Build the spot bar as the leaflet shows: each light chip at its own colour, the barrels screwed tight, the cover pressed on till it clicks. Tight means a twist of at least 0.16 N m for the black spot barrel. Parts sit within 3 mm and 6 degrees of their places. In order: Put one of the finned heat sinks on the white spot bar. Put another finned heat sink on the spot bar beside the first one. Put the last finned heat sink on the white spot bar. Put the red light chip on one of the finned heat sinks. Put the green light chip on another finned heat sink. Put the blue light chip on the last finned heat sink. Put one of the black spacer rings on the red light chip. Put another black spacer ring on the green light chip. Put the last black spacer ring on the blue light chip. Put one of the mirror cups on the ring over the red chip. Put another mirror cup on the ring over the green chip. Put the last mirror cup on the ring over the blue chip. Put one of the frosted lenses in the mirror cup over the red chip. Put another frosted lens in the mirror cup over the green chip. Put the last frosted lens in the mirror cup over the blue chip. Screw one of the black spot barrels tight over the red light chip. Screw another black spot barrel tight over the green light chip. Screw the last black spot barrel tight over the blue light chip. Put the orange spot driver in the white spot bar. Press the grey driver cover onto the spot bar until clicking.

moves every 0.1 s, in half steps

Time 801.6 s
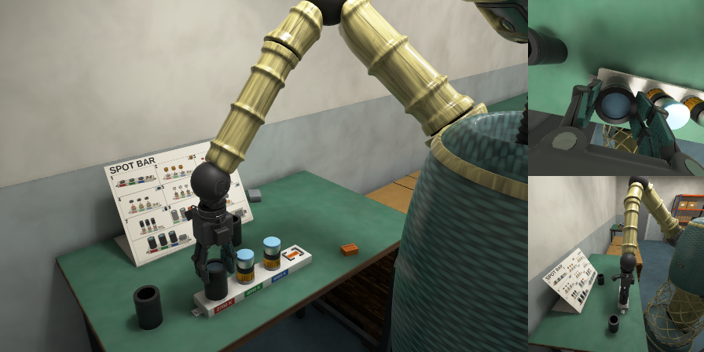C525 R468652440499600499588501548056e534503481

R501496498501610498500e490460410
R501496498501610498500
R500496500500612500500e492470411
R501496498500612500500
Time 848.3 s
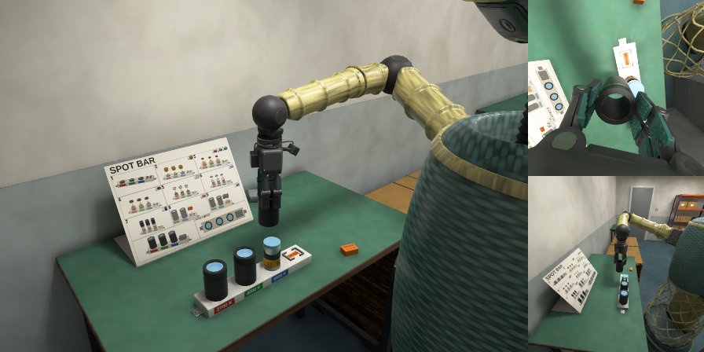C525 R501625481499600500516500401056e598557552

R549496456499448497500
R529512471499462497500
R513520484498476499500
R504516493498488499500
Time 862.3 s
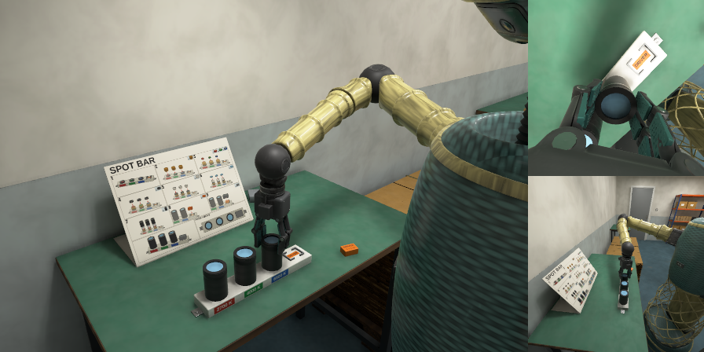C525 R503652468500600500588500453056e585564551

hold
R502500501500500500511
hold
hold
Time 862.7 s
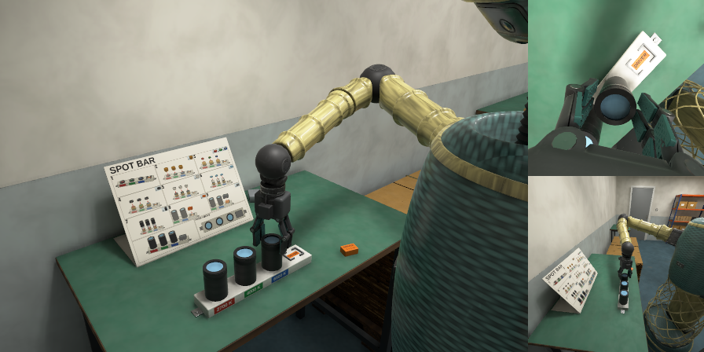C525 R503652469500600500588500453067e585564551

hold
hold
R499500497500480500500
R499500497500450500500e498502499
R498500499500426500500e500504500
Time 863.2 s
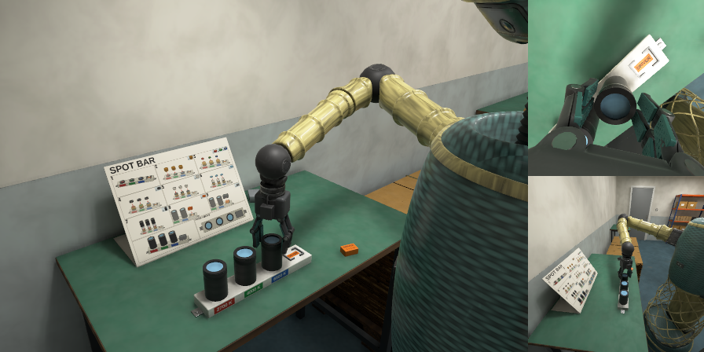C525 R503652468500600500595500470067e585564551

R500498500500410500500e502506501
R500498500500402500500
R499500497500400500500e501506503
R499500497500402500500
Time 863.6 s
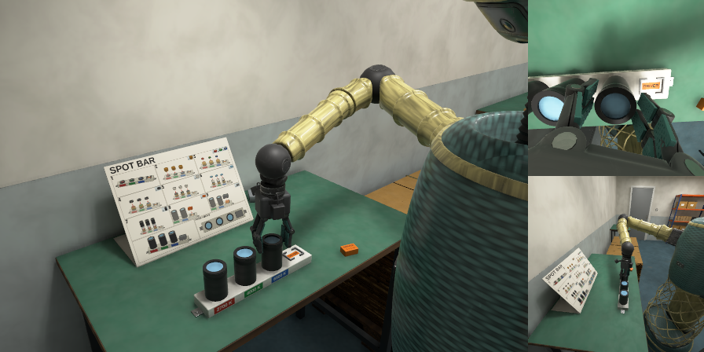C525 R503652468499600500595501532067e585565551

R500500500500404500500e502506501
R500500500502402501500
R501500498502402501500e500506500
R499500497501402498500
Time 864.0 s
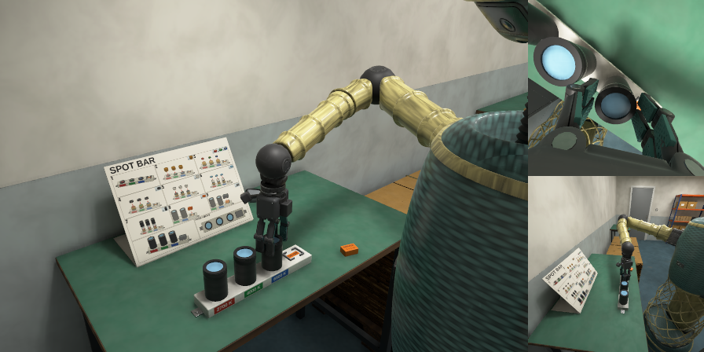C525 R503652468499600500539501592067e585566552

R500500500501402498500e497500498
R500498500500400500500e503506502
R501500498500400500500
R500500500500402500500e497502498
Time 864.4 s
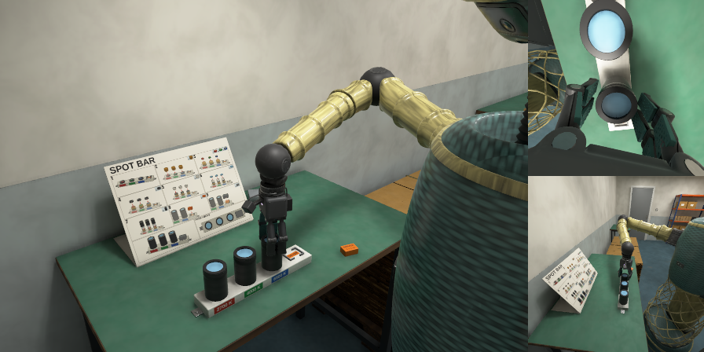C525 R503652468500600499474501597067e585566552

R498500499500402500500
R501500498500402500500e500506500
R501498498500402500500
R500500500501402498500e497504501
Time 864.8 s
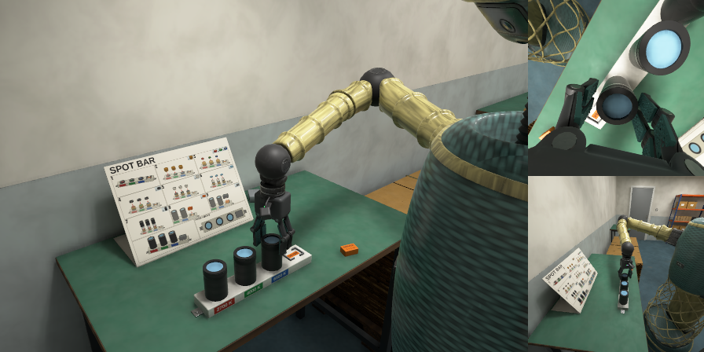C525 R503652468500600499410501544067e585567552

R498498499501400498500
R498500499500402500500e498502499
R500498500500404500500e502506501
R502500501500402500500
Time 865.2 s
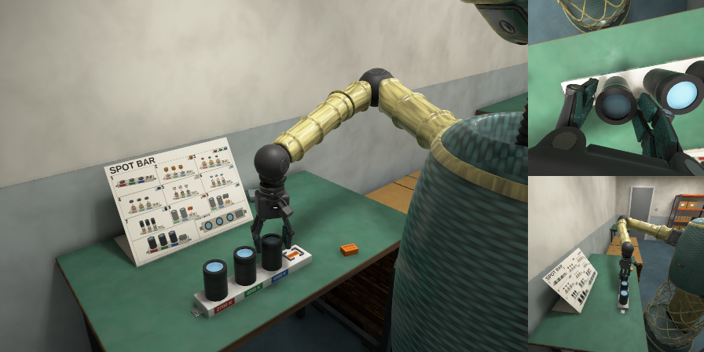C525 R503652468501600500404501470067e585567552

R500500500500400500500e500502500
R498500499500402500500e501508503
R500500500500402500500
R500500500500402500500e500502500
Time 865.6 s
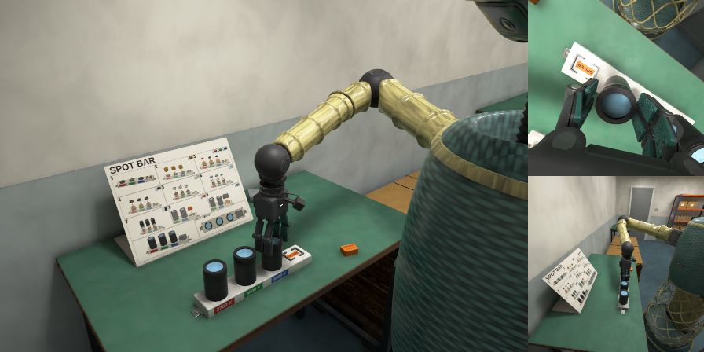C525 R503652468500600500443500418067e585567552

R501500498501402498500
R500500500500402500500e499504497
R498500499500404500500e502506501
R500500500500414500500
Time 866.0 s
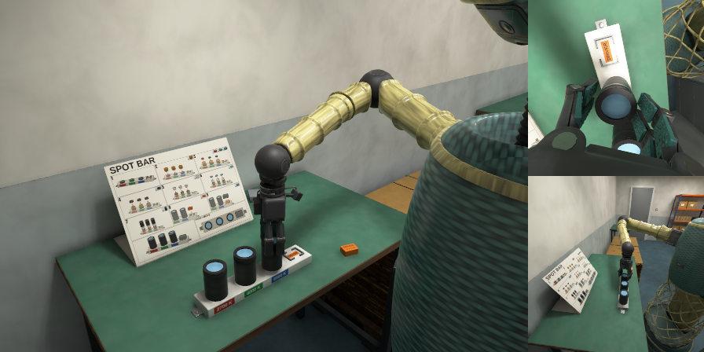C525 R503652469500600501515501401067e585568552

R498498499500434500487e498500499
R499500497500464500500
hold
hold
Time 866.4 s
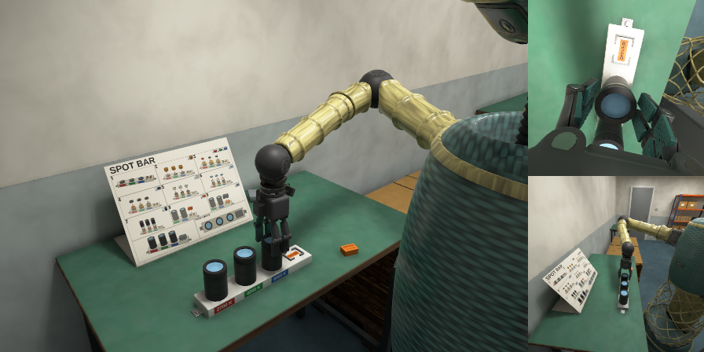C525 R503652468500600501553501415067e585568552

R500498500500500500500
hold
R500498500500506500500
R500498500500532500500
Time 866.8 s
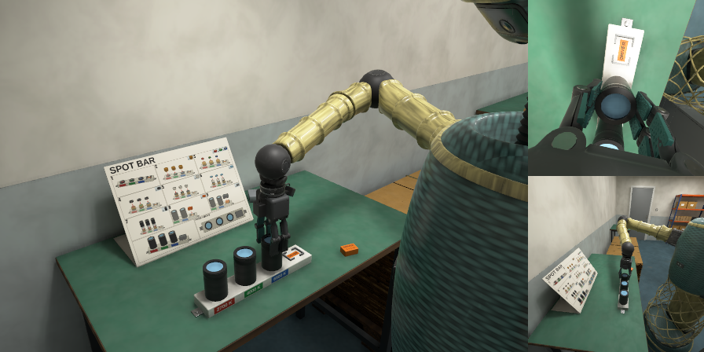C525 R503652468500600500551501414056e585568552

R500498500500560500500e498502499
R500500500500582500500
R500500500500594500500e497498498
R500500500500596500500e498500499
